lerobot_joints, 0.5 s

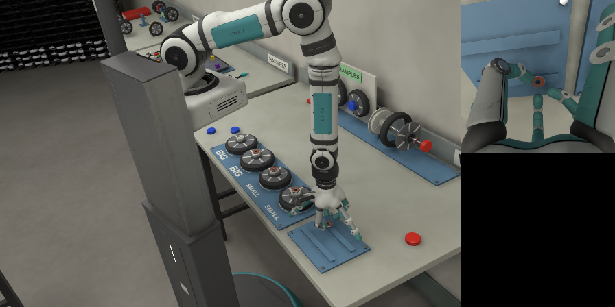R joints 61 69 114 -3 -3 -72, 239 -319 32, 0 0 -100, 97 25 0, 33, tips 0 -24 132, 113 -37 129, 14 20 133, -14 20 133, -113 -37 129. Torso joints 932. Base. Camera -506 -1010 957, 46 72 -53, 77 -61 -17
{"j1.pos": 60.8, "j2.pos": 69.0, "j3.pos": 113.5, "j4.pos": -3.3, "j5.pos": -2.6, "j6.pos": -72.0, "grip.pos": 21, "thumb_x.pos": 0.0, "thumb_y.pos": -24.4, "thumb_z.pos": 132.4, "index_x.pos": 112.5, "index_y.pos": -36.6, "index_z.pos": 129.0, "middle_x.pos": 14.3, "middle_y.pos": 19.9, "middle_z.pos": 132.9, "ring_x.pos": -14.3, "ring_y.pos": 19.6, "ring_z.pos": 132.7, "little_x.pos": -112.8, "little_y.pos": -36.7, "little_z.pos": 128.8, "t1.pos": 932.1, "forward.pos": 0.0, "left.pos": 0.0, "turn_left.pos": 0.0}

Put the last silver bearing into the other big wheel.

{"j1.pos": 60.7, "j2.pos": 71.8, "j3.pos": 111.3, "j4.pos": -2.8, "j5.pos": -3.2, "j6.pos": -72.5, "grip.pos": 21, "thumb_x.pos": 0.0, "thumb_y.pos": -25.0, "thumb_z.pos": 132.8, "index_x.pos": 112.9, "index_y.pos": -36.8, "index_z.pos": 128.6, "middle_x.pos": 13.6, "middle_y.pos": 19.2, "middle_z.pos": 132.8, "ring_x.pos": -15.0, "ring_y.pos": 20.2, "ring_z.pos": 133.0, "little_x.pos": -112.9, "little_y.pos": -36.7, "little_z.pos": 128.7, "t1.pos": 932.1, "forward.pos": 0.0, "left.pos": 0.0, "turn_left.pos": 0.0}
